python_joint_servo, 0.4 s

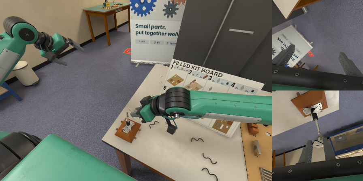R joints 88 16 -94 120 -112 46 -144, 403 164 961, 5 68 -73, -97 20 12, 26. L joints -15 73 47 118 80 -85 62, 490 550 1095, 65 -6 -76, -53 67 -51, 110. Torso joints 590. Base. Camera 129 38 1385, 65 30 -70, 42 -91 0
right.servo_j([1.540, 0.287, -1.646, 2.102, -1.953, 0.807, -2.509])
right.gripper.move(0.026)
left.servo_j([-0.259, 1.268, 0.812, 2.059, 1.395, -1.480, 1.086])
left.gripper.move(0.110)
torso.move(0.590)
base.move(0.000, 0.000, 0.000)

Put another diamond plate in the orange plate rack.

right.servo_j([1.472, 0.562, -1.561, 2.284, -2.009, 1.001, -1.832])
right.gripper.move(0.000)
left.servo_j([-0.260, 1.265, 0.812, 2.059, 1.393, -1.479, 1.084])
torso.move(0.591)
